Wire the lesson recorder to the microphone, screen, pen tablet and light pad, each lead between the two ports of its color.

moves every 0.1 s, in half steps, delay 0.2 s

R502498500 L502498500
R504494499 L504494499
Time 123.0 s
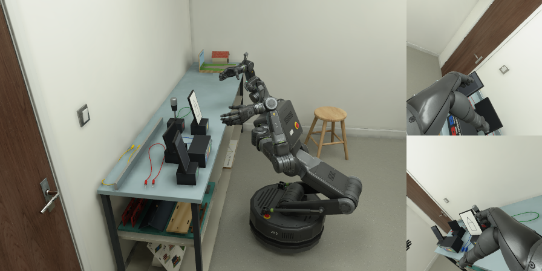C528 R535691812481526405402489517096t515488623i521606624m504606625r487607622l472604602e592753878 L522685660410518539539497592096t515512623i521394624m504394625r487393622l472396602e592744629

R507484497e507486497 L507486497e501490496
R509472496502500502500e513472494 L509476498502500502500e503478493
R511460496e520462492 L509466496e505466487
R507456497e524456490 L509458498e507454485
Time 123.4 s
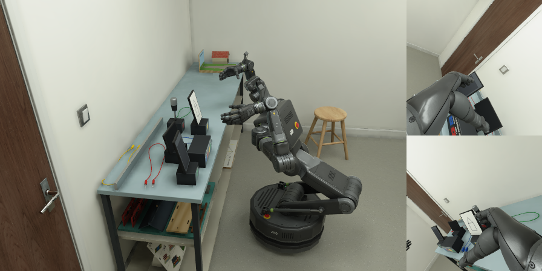C528 R536688811481526405402488517096t515488623i521606624m504606625r487607622l472604602e593750878 L523682660410517539539496592096t515512623i521394624m504394625r487393622l472396602e592741628

R504448501e523448488 L506450499e507442485
R504442501500500500500e519444485 L504442501e509434485
R502446500e519446485 L502446500e507438485
R502452500e521450486 L502450500500500502500e507444485
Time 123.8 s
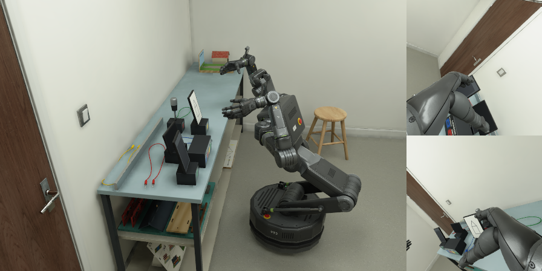C528 R537677811481526405402488516096t515488623i521606624m504606625r487607622l472604602e597739875 L524672659409516539539496592096t515512623i521394624m504394625r487393622l472396602e594730625

R502456500e523454488 L502456500e507448485
R502454500e521452488 L502454500e507446485
R502454500e519452487 L502454500e507444487
R502456502e519454487 L502456502e507446487
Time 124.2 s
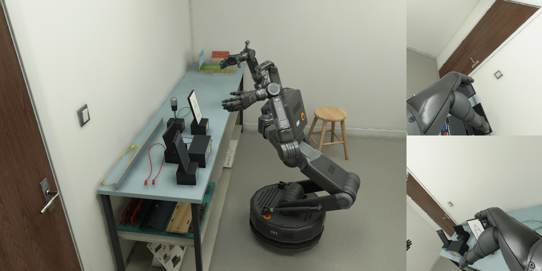C528 R537668811481526405402488516096t515488623i521606624m504606625r487607622l472604602e602729873 L524663659409516539539497592096t515512623i521394624m504394625r487393622l472396602e596719622

R502458502e517454487 L502456502e505446487
R500456502e517452487 L502452502e505442487
R500452502e517448487 L500450502e505440487
R500452502e517448487 L500452502e504440489
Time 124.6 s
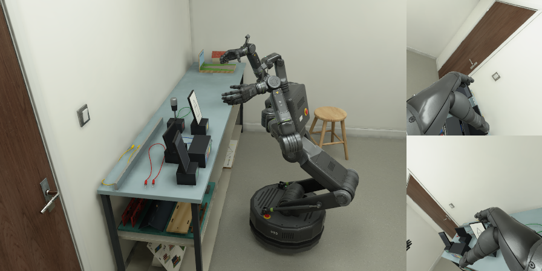C528 R537659811481526405402488516096t515488623i521606624m504606625r487607622l472604602e605719870 L524654659409516539539497592096t515512623i521394624m504394625r487393622l472396602e597707619

R500454502e514450489 L500454502e504442489
R500456502e514452489 L500452502e502442490
R497456504e512452488 L499454504e500444490
R497454504e512448488 L497452504500500498500e500440490
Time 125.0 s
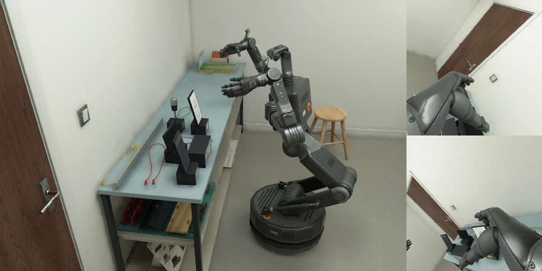C528 R537650811481526405402488516096t515488623i521606624m504606625r487607622l472604602e607711868 L524645659409516539539497592096t515512623i521394624m504394625r487393622l472396602e597698617

R498454502e512448490 L497452504e502440492
R499460504e512456492 L499456504e502448492
R499460504e510458492 L499458504e500452492
R497460506e510456492 L497458504e499452494
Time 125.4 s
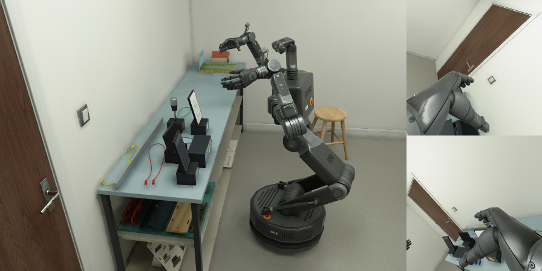C528 R537641811481526405402488516096t515488623i521606624m504606625r487607622l472604602e610700866 L524636659409517539539496592096t515512623i521394624m504394625r487393622l472396602e598686615

R497460504498500500500e510456492 L497458504498500500500e499452494
R497462504e508456491 L497458504e497452493
R497464504e510456492 L497460506e499452494
R497470504e511462494 L497468506e501458494
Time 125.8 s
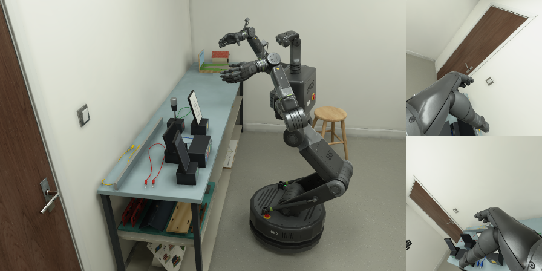C528 R536632811481526405402488516096t515488623i521606624m504606625r487607622l472604602e612689864 L523626659410517539539497592096t515512623i521394624m504394625r487393622l472396602e597673614

R499480504500500498500e509472496 L497478504e501472496
R499490506 L499486504
L499494504
hold
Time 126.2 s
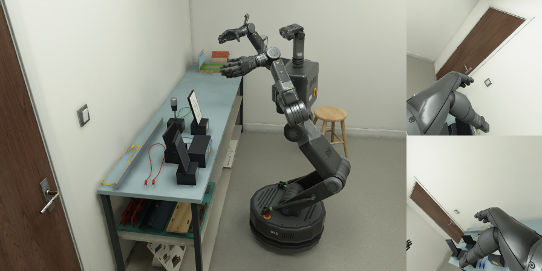C528 R536628811481526405402489516096t515488623i521606624m504606625r487607622l472604602e614683863 L523622660410517539539497592096t515512623i521394624m504394625r487393622l472396602e597667613

R500496502
L500496502
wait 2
Ri499500500m500493500r500499500
Ri497500500m500467494r500480501l501492504
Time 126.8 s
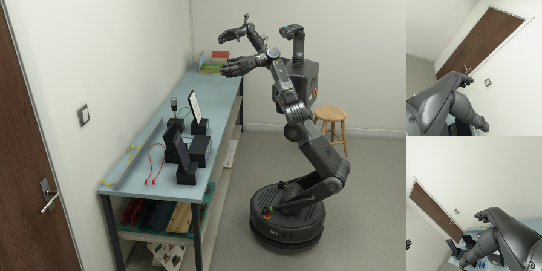C528 R536628812481526405402489516096t515488623i521606624m504606625r487607622l472604602e614683863 L523622660410517539539497592096t515512623i521394624m504394625r487393622l472396602e597667613

Ri495500500m501445473r501448487l503463506
Ri495500500m502449457r502438457l507439486
Rm502472461r502458447l506447460
Rm501492478r502486461l505473456
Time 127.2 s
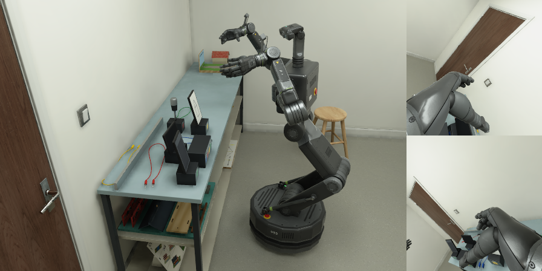C528 R536628812481526405402489516075t515488623i516605624m505552600r488554607l474565607e614683863 L523622660410517539539497592096t515512623i521394624m504394625r487393622l472396602e597667613

Rm500497492r501499487l501496474
Rm500500494r500500498l500500491
Rm500500496r500500498
Rl500500498 Lm500503500
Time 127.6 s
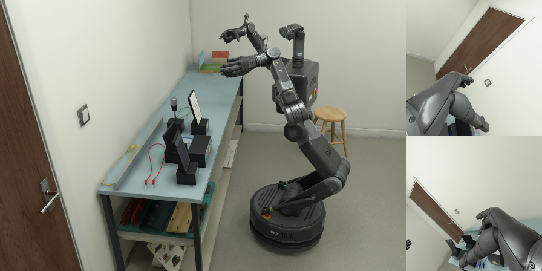C528 R536628812481526405402489516071t515488623i515605624m506543577r490540569l479539564e614683863 L523622660410517539539497592096t515512623i521394624m504394625r487393622l472396602e597667613

Li498500500m500520498r500513502l500503502
Rr500500498l500500498 Li496500500m500547483r501546492l502524507
Li495500500m502555459r502561468l506556494
Lm502539454r502549450l507561465
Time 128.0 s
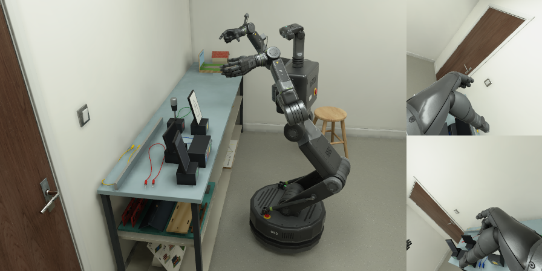C528 R536628812481526405402489516071t515488623i515605624m506543574r490540567l479538561e614683863 L523622660410517539539497592090t515512623i519394624m504418622r488412623l472403606e597667613

Rl500501499 Li498500500m502515468r502521458l504537454
Ll501509465
Lm500500496l500500488
Lr500500495l501499495
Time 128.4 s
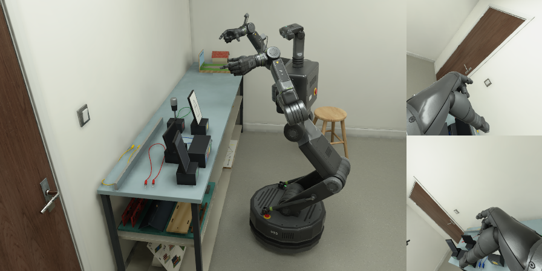C528 R536628812481526405402489516071t515488623i515605624m506543574r490540566l478539560e614683863 L523622660410517539539497592071t515512623i516395624m506456577r490460573l478462568e597667613

Lm500500499
R500498502498500500500 Lr500499497
R502498502496500499500
R506496501493498497500 Lr500500499
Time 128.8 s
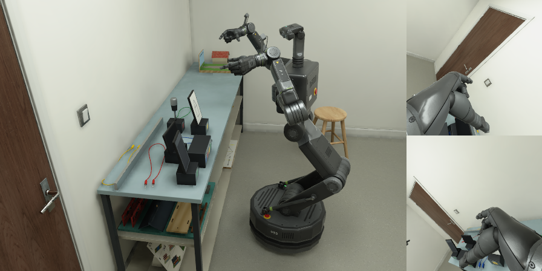C528 R536628812481526405402489516071t515488623i515605624m506543574r490540566l478539560e614683863 L523622660410517539539497592072t515512623i515395624m506456574r490460567l479461560e597667613

R508494500487496495500e507504503
R511492496481494492500e511502506
R515490497477492491500e513502507
R519486498474490489500e515504507
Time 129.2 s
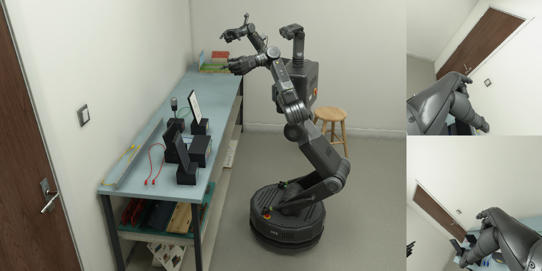C528 R537626811484518403401494515071t515488623i515605624m506543574r490540566l478539560e615684863 L523622660410517539539497592072t515512623i515395624m506456574r490460566l479461560e597667613

R518484500468488486500e515504507
R520484500465486483500e517506507
R524478503459484480500e519508508
R525476507454484477500e521508508
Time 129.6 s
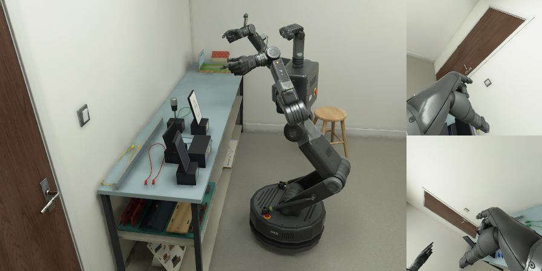C528 R541623810492501400400504508071t515488623i515605624m506543574r490540566l478539560e617684864 L523622660410517539539497592072t515512623i515395624m506456574r490460566l479461560e597667613

R524474513450482474500e525508509
R523472517447480471500e527508509
R524472525443478467500e529508510
R520472532438476463500e531508510
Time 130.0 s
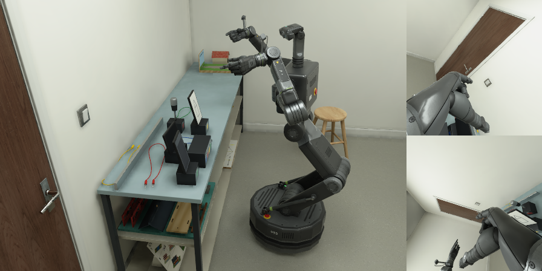C528 R547616812502464407403523489071t515488623i515605624m506543574r490540566l478539560e623686867 L523622660410517539539497592072t515512623i515395624m506456574r490460566l479461560e597667613

R514472541435476459500e531510508
R509476551431474456500e533510508
R505480558430472454500e535508509
R497488567424472451500e537506509
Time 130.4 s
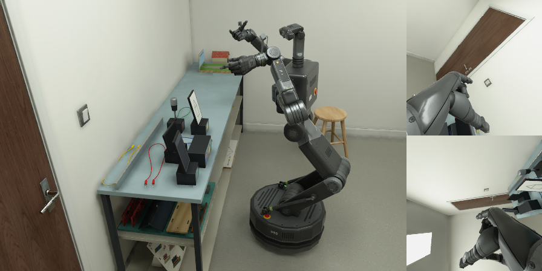C528 R550609820500427432417538459071t515488623i515605624m506543574r490540566l478539560e630688869 L523622660410517539539497592072t515512623i515395624m506456574r490460566l479461560e597667613

R492494574421470446500e539508508
R485506579419468446500e540508506
R478518583415466443500e540506506
R471532584413466442500e542504506
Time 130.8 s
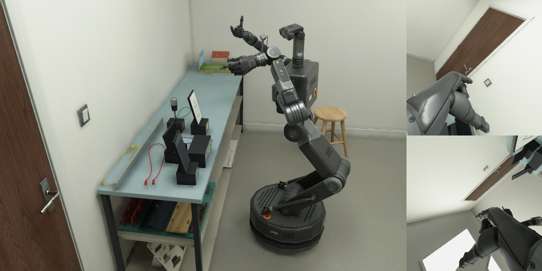C528 R548607836477405477444532424071t515488623i515605624m506543574r490540566l478539560e638689870 L523622660410517539539497592072t515512623i515395624m506456574r490460566l479461560e597667613

R469548584409466442500e544504504
R468562581409468442500e546504503
R469576575408468441500e544502503
R470592570404468441500e544500503
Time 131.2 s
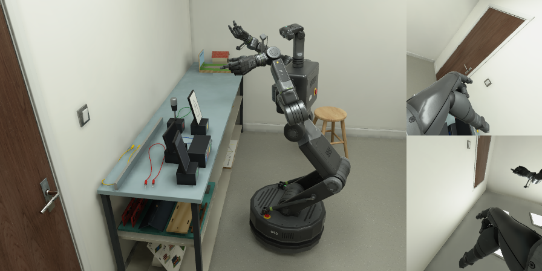C528 R541617855439424523472494404071t515488623i515605624m506543574r490540566l478539560e646690871 L523621660410517539539497592072t515512623i515395624m506456574r490460566l479461560e597667613

R476604562403472442500e545498501
R479616557406478441500e543494500
R487628548406482439500e543494498
R496640540410488438500e541492498
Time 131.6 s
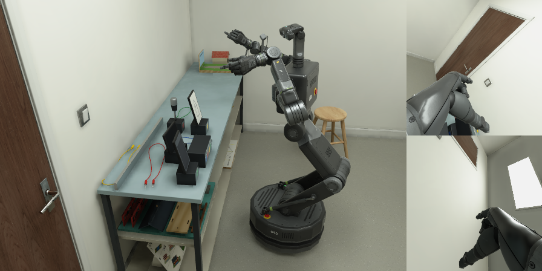C528 R534640868411481541476443421071t515488623i515605624m506543574r490540566l478539560e656689872 L523621660409517539539497592072t515512623i515395624m506456574r490460566l479461560e597667613

R507656536419496433500e545492497
R521674537437502425500e544492496
R540680536463504419500
R558672536489500420500
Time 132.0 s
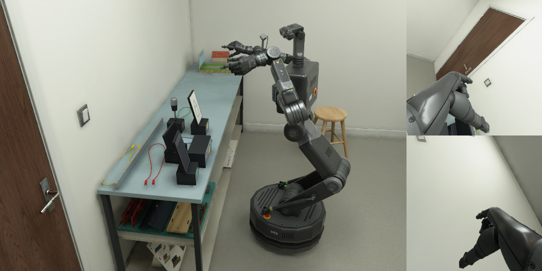C528 R536674876416545531446427458071t515488623i515605624m506543574r490540566l478539560e664688871 L523621660409517539539497592072t515512623i515395624m506456574r490460566l479461560e597667613

R571658532509492424500
R581642526516482430500
R588624517515474436500
R595606506511468441500
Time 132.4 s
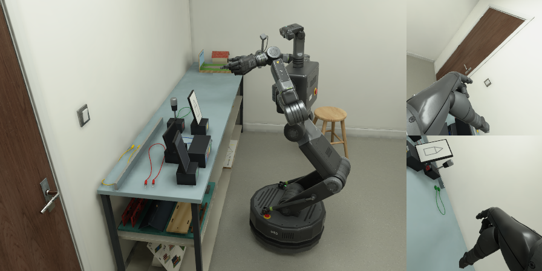C528 R551709882449581529418465455071t515488623i515605624m506543574r490540566l478539560e670686871 L523621660410517539539497592072t515512623i515395624m506456574r490460566l479461560e597667613

R596590500508464447500
R595574494503460454500
R594560490498460459500
R590546487495460464500
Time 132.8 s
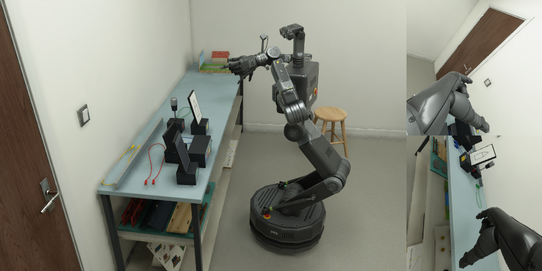C528 R572729882476594525425498434071t515488623i515605624m506543574r490540566l478539560e674685870 L523621660409517539539497592072t515512623i515395624m506456574r490460566l479461560e597667613

R584534486492460470500
R576526484488462475500
R568518485488466479500
R562512486487468483500
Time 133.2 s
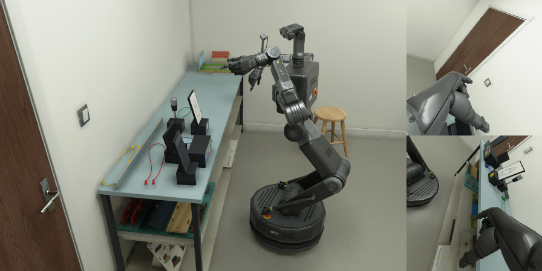C528 R589736879489598517445508417071t515488623i515605624m506543574r490540566l478539560e676684869 L523621660409517539539497592072t515512623i515395624m506456574r490460566l479461560e597667613

R554508486486472487500
R545504488488476489500
R536500491489480492500
R530498494491482494500
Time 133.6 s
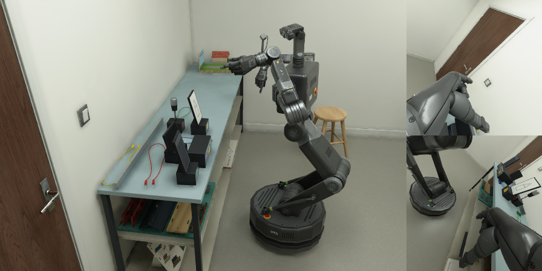C528 R602739876497600507464505407071t515488623i515605624m506543574r490540566l478539560e678684869 L523621660409517539539497592072t515512623i515395624m506456574r490460566l479461560e597667613

R522498494493488497500
R513500496494492497500
R506500499
R500500500
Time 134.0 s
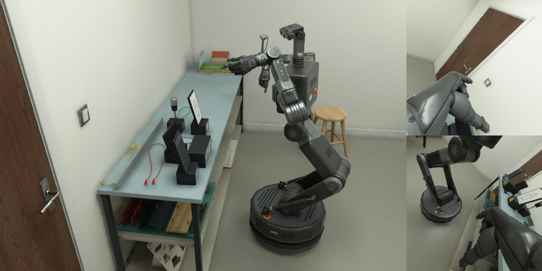C528 R608739874499600501475501403071t515488623i515605624m506543574r490540566l478539560e679684868 L523621660409517539539497592072t515512623i515395624m506456574r490460566l479461560e597667613

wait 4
R496498501
hold
hold
hold
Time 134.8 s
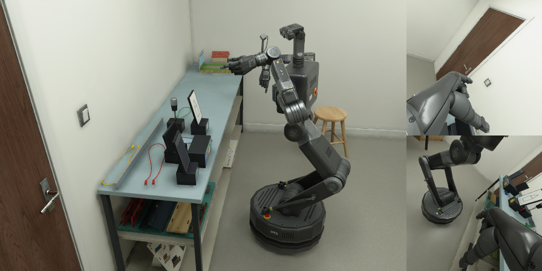C528 R608739874500600500476500403071t515488623i515605624m506543574r490540566l478539560e679684868 L523621660409517539539497592072t515512623i515395624m506456574r490460566l479461560e597667613

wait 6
R489486484t500503501i500491502
R477470463t500509502i500486502
R462454442t500511501i500484501
R455444428t500511500i500488500e487492506
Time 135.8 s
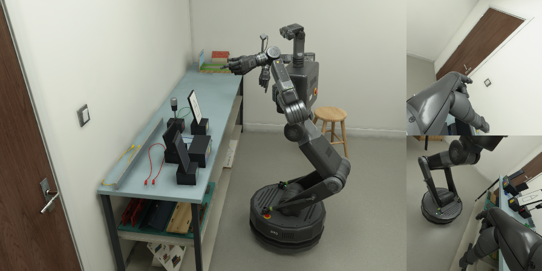C528 R607737872500600500476500403067t515489623i515600625m506543574r490540566l478539560e679684868 L523621660409517539539497592072t515512623i515395624m506456574r490460566l479461560e597667613

R452440421t500510500i500489500
R452438421t500511500i500488500
R452438421t500512500i500488500
R455442426t500511500i500488500
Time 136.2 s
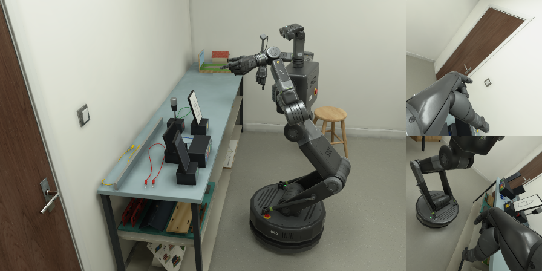C528 R598724855500600500476500403042t515505625i515581626m506543574r490540566l478539560e674683870 L523621660409517539539497592072t515512623i515395624m506456574r490460566l479461560e597667613

R463454440t500510500i500489500
R473466458t500509500i500494500
R485482481t500509500i500495500
R495494495t500503500
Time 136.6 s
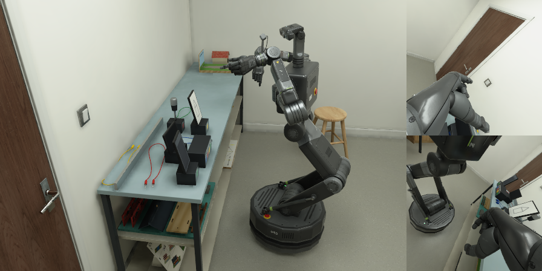C528 R591715843500600500476501403024t515517625i515569626m506543574r490540566l478539560e667684871 L523622660409517539539497592072t515512623i515395624m506456574r490460566l479461560e597667613

Rt501510498i502486497m500500499r500500499l501500499
Rt500502500i500499500m500501500r500501500l501500500
R498500502t500504499i500498499
Rt499501501i498507501m500500501r500500501 B500500502
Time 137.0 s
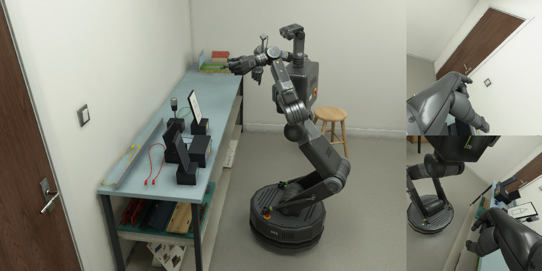C528 R590713841500600500476500403010t516526624i516560625m506543574r490540565l479539559e665684872 L523621660410517539539497592072t515512623i515395624m506456574r490460566l479461560e597667613

B500499506
B501497513
Ri500501500 B501495520
B501493527
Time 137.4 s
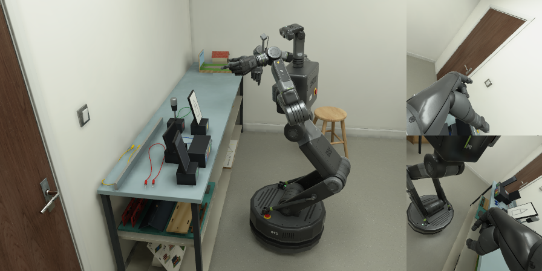C528 R589713841500600500477500403011t515528625i515565625m506544575r490540566l479539560e664684872 L524622659409517538538497592072t515512623i515395624m506456574r490460566l479461560e598667613

B501491533
B502490539
B502489545
B502488551
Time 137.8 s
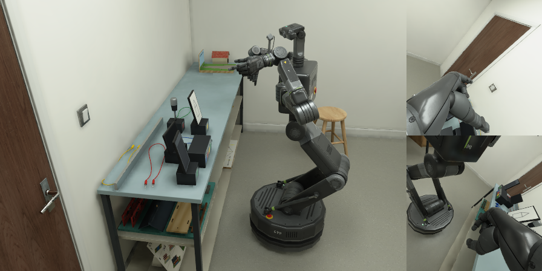C528 R581713840500600500486500401011t515528625i515565625m506544575r490540566l479539560e655684877 L533622653406517530530497595072t515512623i515395624m506456574r490460566l479461560e609667613

L498500502500500498500 B503486557
B503485562
L497498504 B503484567
B503482571
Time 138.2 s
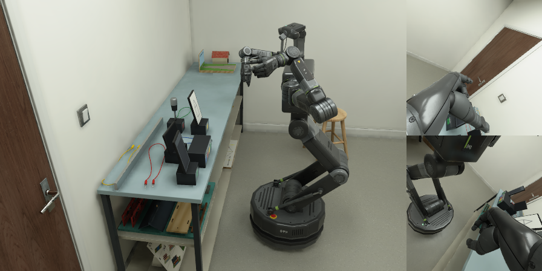C528 R566713835500600500504500400011t515528625i515565625m506544575r490540566l479539560e630684886 L552622643402517513512496599072t515512623i515395624m506456574r490460566l479461560e636667618

B504481574
B504481577
B505481581
B505480583
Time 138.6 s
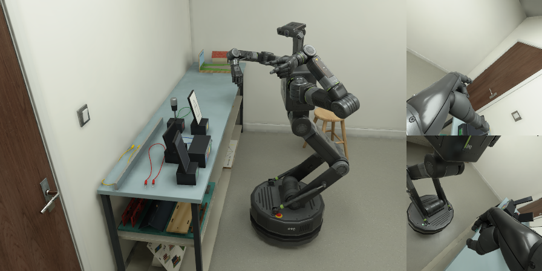C528 R549713827500600500526500403011t515528625i515565625m506544575r490540566l479539560e600684890 L577622636402517491490496599072t515512623i515395624m506456574r490460566l479461560e664667630

B505480583
B504479585
B504479586
B504479585
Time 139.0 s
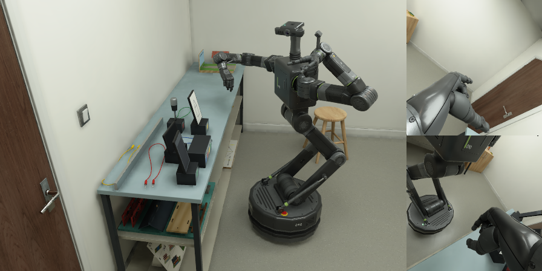C528 R531713812500600500549500413011t515528625i515565625m506544575r490540566l479539560e565684886 L607622634407518467465496594072t515512623i515395624m506456574r490460566l479461560e693667651

B505480584
B505480583
B505480583
B504480580
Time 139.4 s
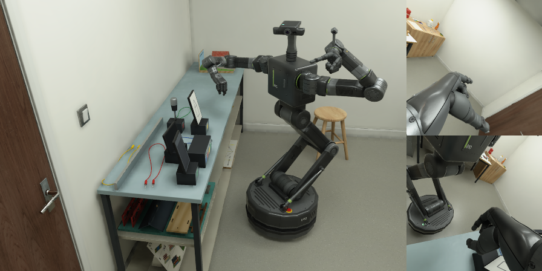C528 R519713794500600500569500428011t515528625i515565625m506544575r490540566l479539560e533684874 L637622641419517444443496582072t515512623i515394624m506456574r490460566l479461560e716667678

B504481577
B503482573
B503483570
B503484566
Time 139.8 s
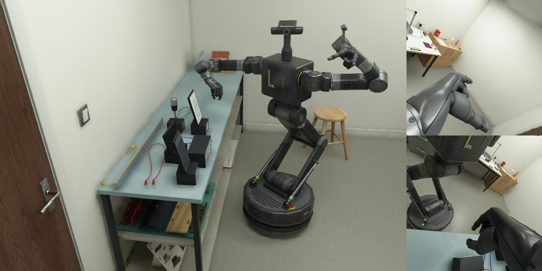C528 R512713777500600500583500444011t515528625i515565625m506544575r490540566l479539560e512684860 L659621652432517429427496569072t515512623i515394624m506456574r490460566l479461560e727667701

B504485562
B503486556
B502488550
B502489544
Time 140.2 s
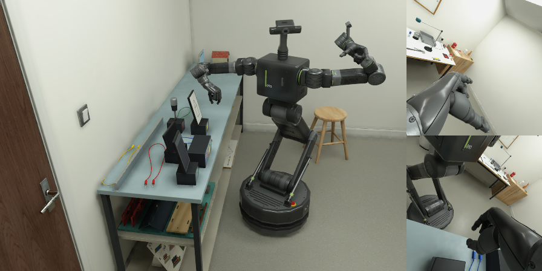C528 R509714758500600500593500463011t515528625i515565625m506544575r490540566l479539560e489684837 L679621667449517416414496552072t515512623i515394624m506456574r490460566l479461560e736667733

B502491538
B501492532
B501494526
B501495519
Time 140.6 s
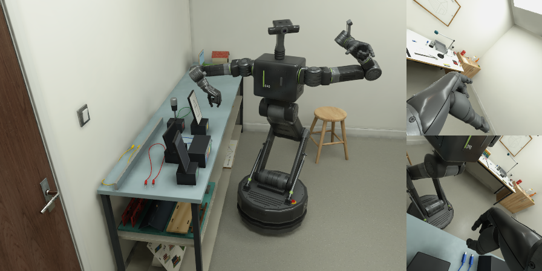C528 R509714748500600500597500474011t515528625i515565625m506544575r490540566l479539560e480684824 L689621677459517411409496541072t515512623i515394624m506456574r490460566l479461560e737667750

B501497512
hold
hold
hold
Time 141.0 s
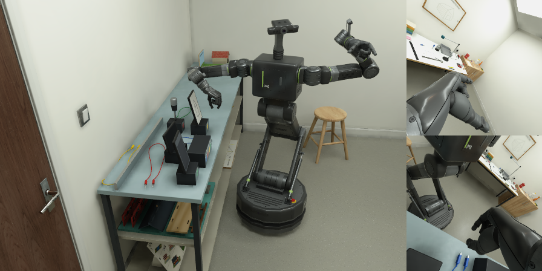C528 R509714744500600500598500478011t515528625i515565625m506544575r490540566l479539560e477684819 L691621681463517409407496537072t515512623i515394624m506456574r490460566l479461560e737667755

hold
hold
hold
R502488521498500500500 Lt500495501i500504501
R507474546496502501500 Lt500490501i500510501
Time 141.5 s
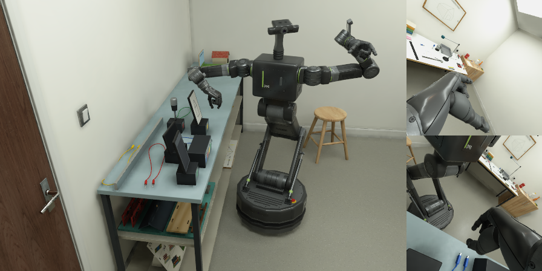C528 R509713744500600500597500478011t515528625i515565625m506544575r490540566l479539560e477684819 L692622681462517409407496538072t515512623i515394624m506456574r490460566l479461560e737667755

R510458575494502501500 Lt500488501i500512501
R512452594492502500500 Lt500489500i500513496
R510454604490502500500 Lt500489494i500513488
R507460609488504500500 Lt500488487i501513483
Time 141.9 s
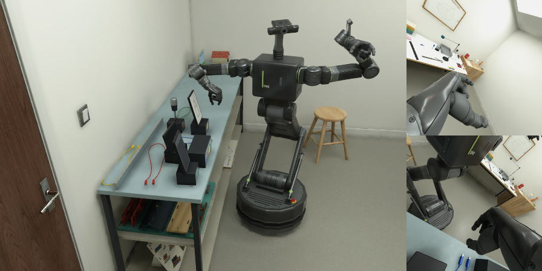C528 R511708755499600496597500477011t515528625i515565625m506544575r490540566l479539560e481678835 L691622681462517409407496538054t515501624i516406625m506456574r490460566l479461560e737667755

R501472610486504499500e596430643 Lt501489483i501511487
R494482613485504501500 Lt501491488i501510494
R480496612487504502500 Lt501489494i501509499
R468508610490502500500 Lt499498499i500503499
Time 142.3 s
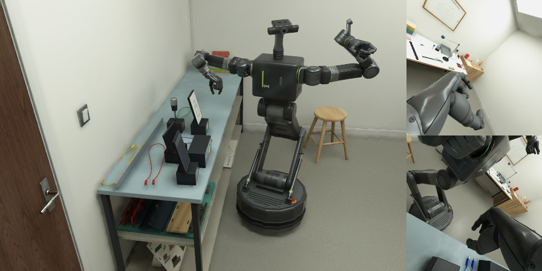C528 R512701775498599488597499475011t515528625i515565625m506544575r490540566l479539560e493667857 L691621681462517409407496538033t516487613i516422609m506456574r490460566l479461560e737667755

R452518601492502500500 Lt500488497i501511496m500500498r500500498l500500498
R437524592494502501500 Lt500498499i500501500m500501500r500499500l500500499
R421528582496502499500 Lt501498499m500500501r500499500l500500501
R411532570498500500500 Lt501501500i500497501m500500501r500500501l500500501
